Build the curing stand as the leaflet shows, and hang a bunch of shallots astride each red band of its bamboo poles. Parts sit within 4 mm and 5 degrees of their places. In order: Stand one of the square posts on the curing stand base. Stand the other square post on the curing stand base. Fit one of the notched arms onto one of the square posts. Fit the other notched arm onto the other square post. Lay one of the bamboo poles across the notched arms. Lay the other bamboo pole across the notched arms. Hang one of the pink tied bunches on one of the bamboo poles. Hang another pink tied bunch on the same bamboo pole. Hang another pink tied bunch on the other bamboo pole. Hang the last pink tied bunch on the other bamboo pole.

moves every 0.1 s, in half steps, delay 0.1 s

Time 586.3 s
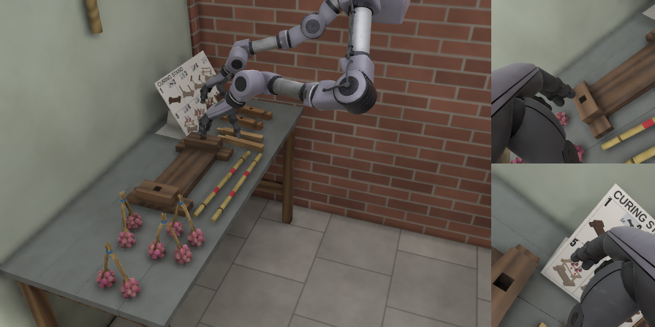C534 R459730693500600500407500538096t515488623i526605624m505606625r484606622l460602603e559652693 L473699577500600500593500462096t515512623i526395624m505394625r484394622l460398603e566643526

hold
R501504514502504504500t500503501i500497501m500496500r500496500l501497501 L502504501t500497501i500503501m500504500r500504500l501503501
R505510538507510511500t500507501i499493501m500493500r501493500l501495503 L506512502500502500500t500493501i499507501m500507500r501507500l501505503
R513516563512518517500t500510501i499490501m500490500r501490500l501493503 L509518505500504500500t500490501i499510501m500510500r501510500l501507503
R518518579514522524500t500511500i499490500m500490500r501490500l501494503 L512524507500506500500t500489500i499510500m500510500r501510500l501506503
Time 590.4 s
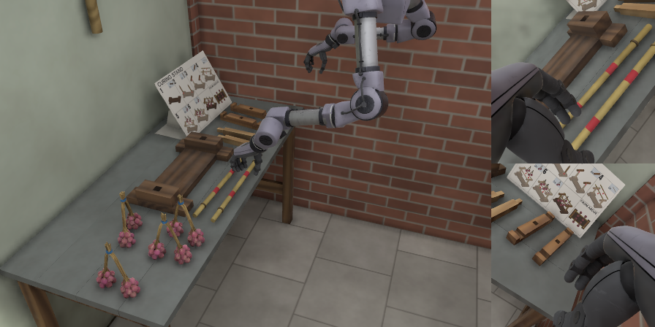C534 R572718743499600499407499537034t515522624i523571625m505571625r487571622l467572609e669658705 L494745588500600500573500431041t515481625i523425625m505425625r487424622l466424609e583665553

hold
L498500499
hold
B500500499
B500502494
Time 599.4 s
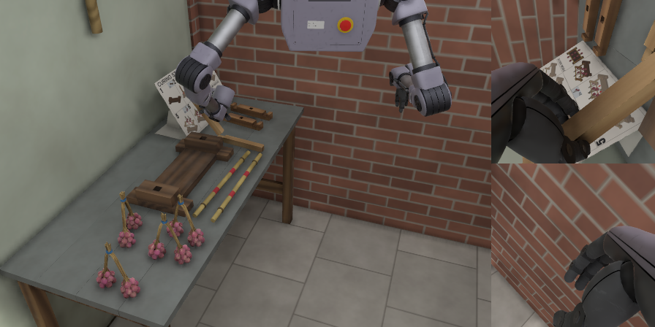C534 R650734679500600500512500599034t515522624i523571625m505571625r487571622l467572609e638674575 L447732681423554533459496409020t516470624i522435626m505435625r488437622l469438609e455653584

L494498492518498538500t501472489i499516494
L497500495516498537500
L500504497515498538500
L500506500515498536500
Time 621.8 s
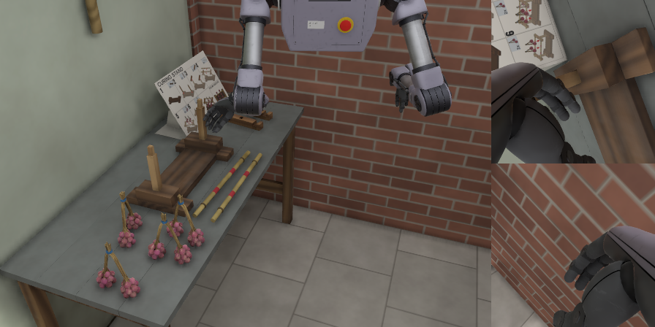C534 R650734679500600500512500599034t515522624i523571625m505571625r487571622l467572609e638674575 L462743662443567453528462412053t515487625i524420626m505419625r486420622l465419610e496676587

L540512590511526470500
L534514590509524471500
L529516594509524471500
L526516594510524472500
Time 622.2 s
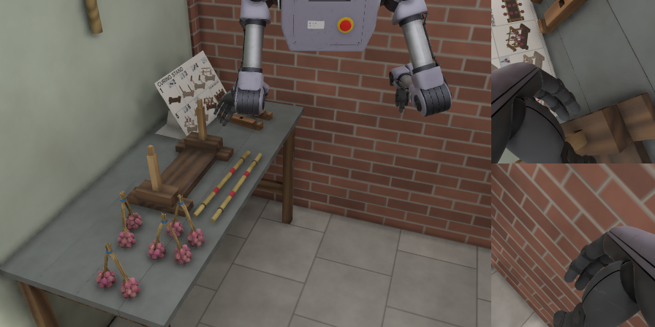C534 R650734679500600500512500599034t515522624i523571625m505571625r487571622l467572609e638674575 L470746681451580467504464407053t515487625i524420626m505419625r486420622l465419610e494681596

L525518596511526470500
L523520594510526469500
L521522597510524469500
L518522598510524469500
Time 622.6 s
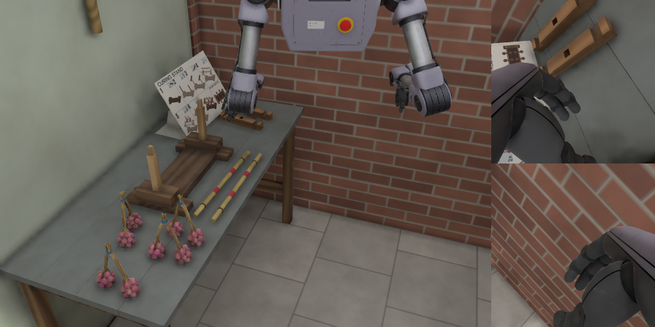C534 R650735679500600500512500599034t515522624i523571625m505571625r487571622l467572609e638674575 L475750699462590479483471406053t515487625i524420626m505419625r486420622l465419610e489685606

L518522598510524469500
L517522599510526469500
L517522599510524472500
L516522596510524472500
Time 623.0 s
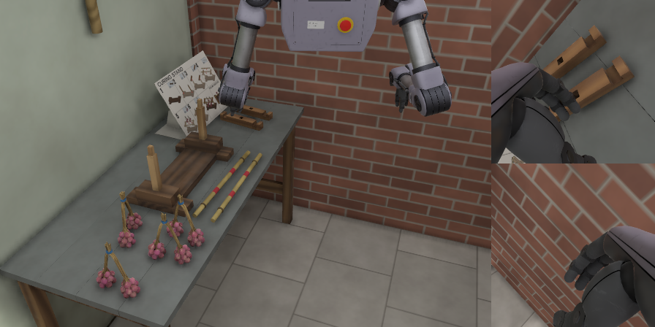C534 R650734679500600500512500599034t515522624i523571625m505571625r487571622l467572609e638674575 L479755720479597490461483410053t515487625i524420626m505419625r486420622l465419610e482687622

L514522587509522474500
L513520578508518475500
L509514559505514481500
L508510543506510487500
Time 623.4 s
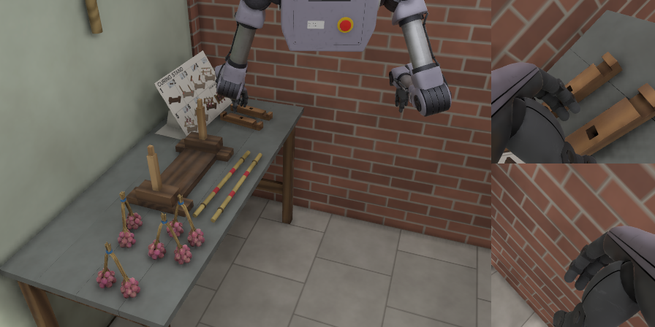C534 R650734679500600500512500599034t515522624i523571625m505571625r487571622l467572609e638674575 L483759739497600498445497416053t515487625i524420626m505419625r486420622l465419610e478687644

L504506524504506493500
hold
hold
hold
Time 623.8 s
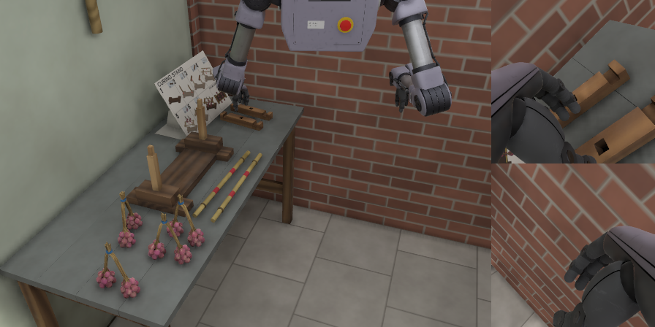C534 R650735679500600500512500599034t515522624i523571625m505571625r487571622l467572609e638674575 L484760742500600500443500418053t515487625i524420626m505419625r486420622l465419610e478686648

L498528499
L500556497
L503572497500498500500
L501568498
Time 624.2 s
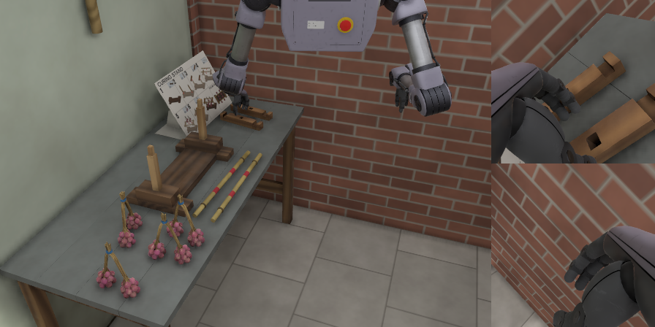C534 R650735679500600500512500599034t515522624i523571625m505571625r487571622l467572609e638674575 L484768742500600500443500418053t515487625i524420626m505419625r486420622l465419610e480687650

L500556500
L498544499
L500524500
hold
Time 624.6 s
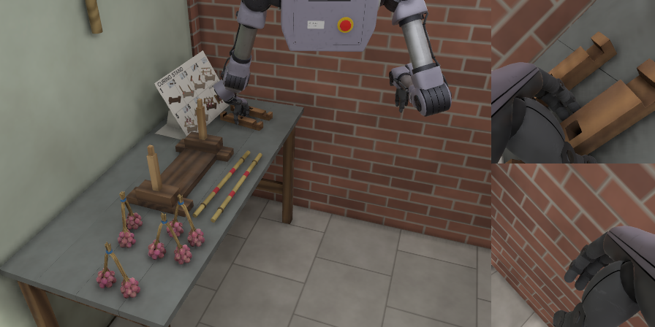C534 R650734679500600500512500599034t515522624i523571625m505571625r487571622l467572609e638674575 L484778742500600500444500417053t515487625i524420626m505419625r486420622l465419610e484686657

hold
hold
Lt500497500i500504500m500504500r500504500l501502500
Lt500493500i499507500m500507500r501507500l501506500
Lt500490500i499510500m500510500r501510500l502509500
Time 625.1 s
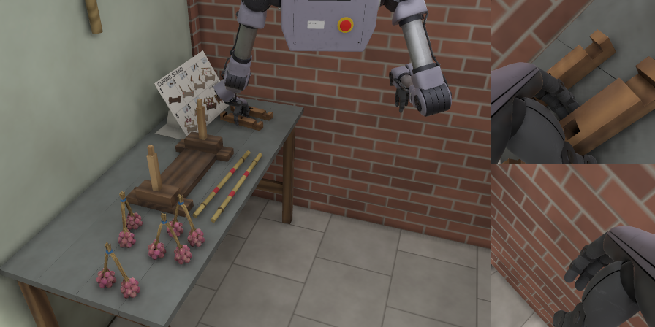C534 R650734679500600500512500599034t515522624i523571625m505571625r487571622l467572609e638674575 L484779742500600500444500417046t515484625i523423626m505423625r487423622l465422610e484686658

Lt500489500i499511500m500511500r501510500l502510500
Lt500490500i499506500m500505500r500505500l502509500
Lt500499499i500502499m500501499r500506500l501504500
Lt501488497i499507498m500502499r500502499l501504500
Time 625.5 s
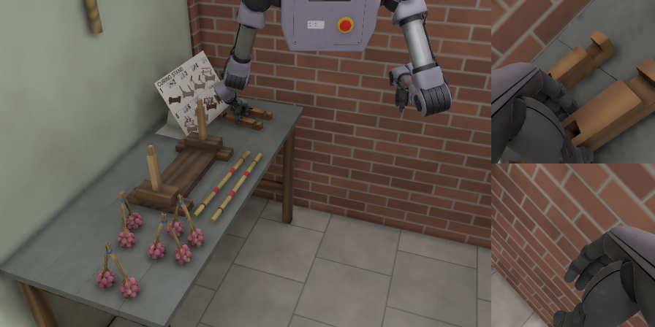C534 R650734679500600500512500599034t515522624i523571625m505571625r487571622l467572609e638674575 L484779742500600500444500417033t515478625i522430626m505430626r487431622l468432610e484686658

Lt502476493i499512497m500506498r500503499l500502500
Lt503469489i499516495m500507497r500504499l500503499
Lm500507498r500504499l500503499
L500484500t502470490i499518495m500508498
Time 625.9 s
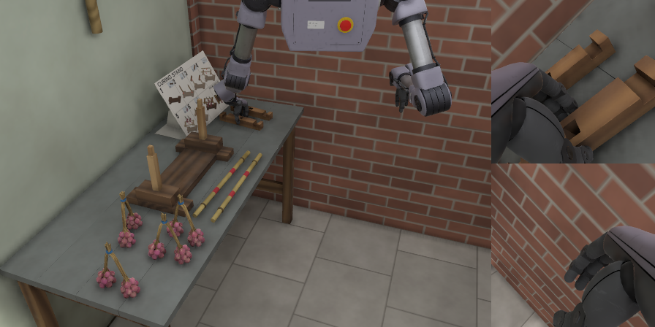C534 R650735679500600500512500599034t515522624i523571625m505571625r487571622l467572609e638674575 L484779742500600500444500417031t516476624i522431625m505431625r487432622l468434609e484686658

L500454500l500501500
L500422497
L499398494500502500500
L499386492
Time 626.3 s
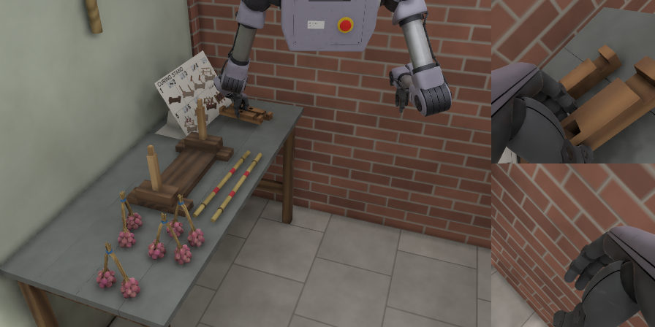C534 R650734679500600500512500599034t515522624i523571625m505571625r487571622l467572609e638674575 L484768741500600500444500417030t516477624i522431626m505432625r487433622l468434609e481687651

L499382489500504500500
L500380487498504499500
L500382487498504499500
L500382487498504499500
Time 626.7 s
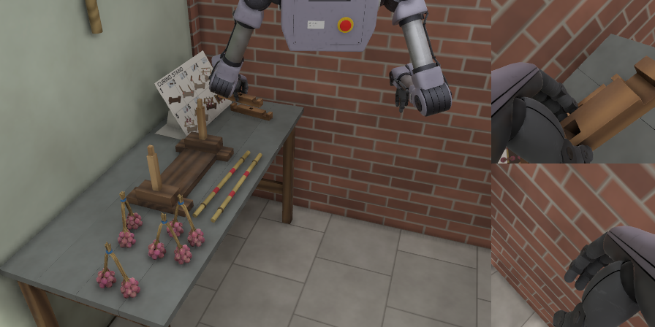C534 R650735678500600500512500599034t515522624i523571625m505571625r487571622l467572609e638674575 L484744739499600500442500419030t516477624i522431626m505432625r487433622l468434609e472685641

L500384487498506499500
L500388487
L500398490500504500500
L500416490498504499500
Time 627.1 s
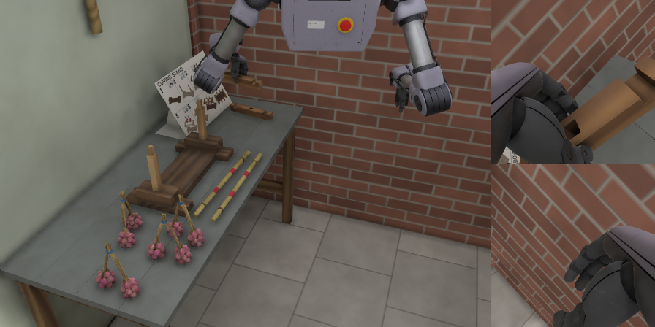C534 R650734679500600500512500599034t515522624i523571625m505571625r487571622l467572609e638674575 L484720736499600500439499420030t516477624i522431626m505432625r487433622l468434609e459678638

L501436493
L500458497
hold
L500496500
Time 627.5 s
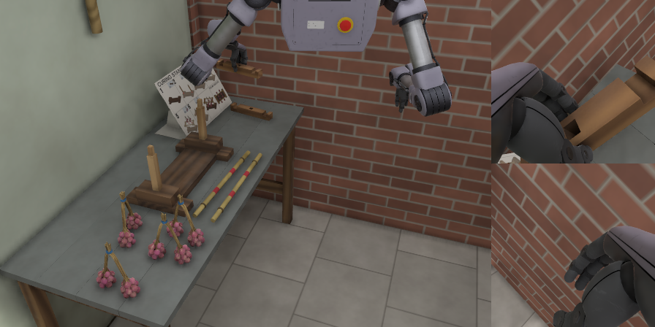C534 R650735679500600500512500599034t515522624i523571625m505571625r487571622l467572609e638674575 L484709735499600499438499421030t516477624i522431626m505432625r487433622l468434609e449671639

hold
Lt501471490i499517495
hold
B499500501
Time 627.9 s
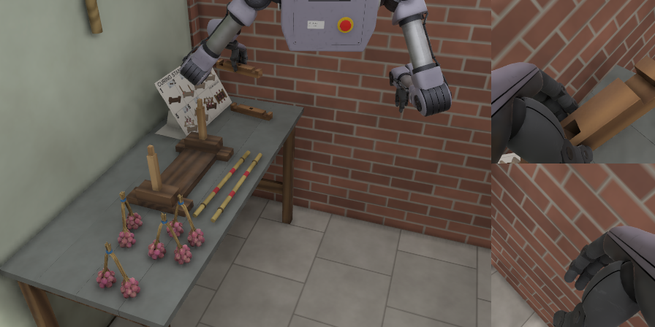C534 R650734679500600500512500599034t515522624i523571625m505571625r487571622l467572609e638674575 L484709735500600499438499421030t515477624i522431626m505432625r487432622l468434609e448670639

B492503510
B478509525
B463514542
B451518555
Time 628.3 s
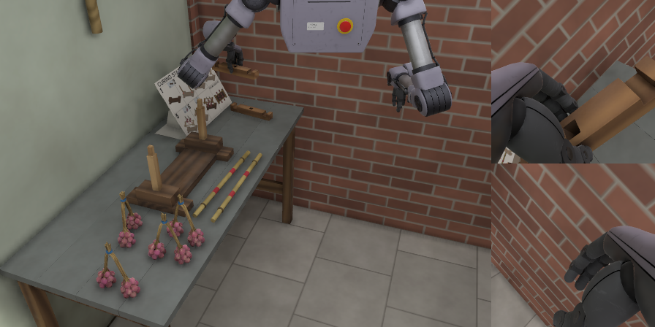C534 R645734678500600500507500600034t515522624i523571625m505571625r487571622l467572609e637674574 L477708727500600499442499419030t515476624i522431626m505431625r487432622l468434609e446670633

B446519561
B448518558
B455516551
B468512537
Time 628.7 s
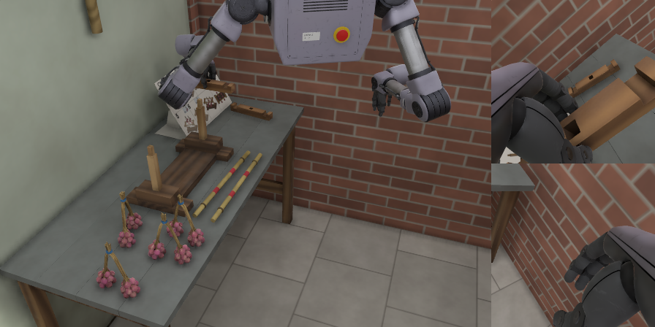C534 R624735670500600500491500600034t515522624i523571625m505571625r487571622l467572609e634674567 L450709690500600499456499410030t515477624i522431626m505431625r487432622l468434609e436670594

B485506518
hold
hold
hold
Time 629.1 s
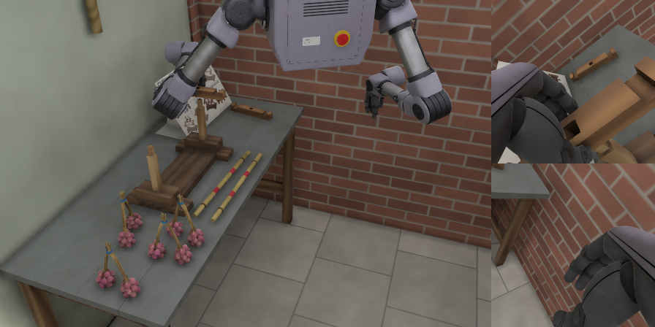C534 R618734668500600500486500599034t515522624i523571625m505571625r487571622l467572609e633674564 L444709679500600500461500408030t515477624i522431626m505431625r487432622l468434609e434670577

hold
hold
hold
L500500500
L500506500500502500500
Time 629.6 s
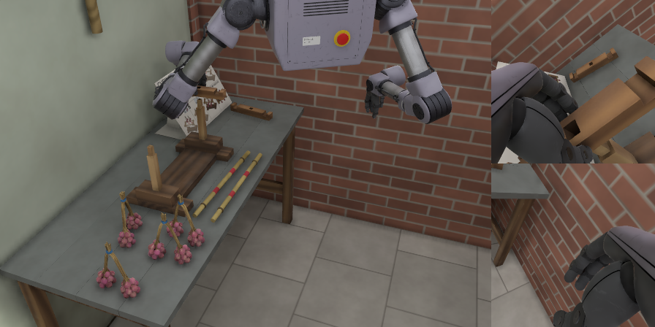C534 R618734668500600500486500599034t515522624i523571625m505571625r487571622l467572609e633674564 L444709680500600499460499408030t515477624i522431626m505431625r487432622l468434609e434670578

L500510500500504500500
L498512499501504498500
L497510500500504497500
L497510500
